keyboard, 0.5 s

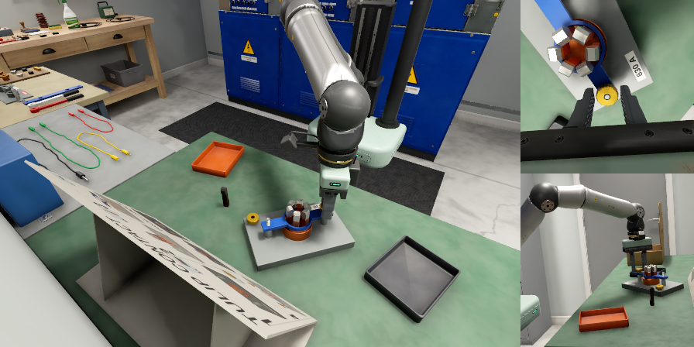R 130 411 411, 0 100 0, 18 0 98, 34. Camera 486, -1 62 79, 100 2 0

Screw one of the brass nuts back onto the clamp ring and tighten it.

> q40 x34
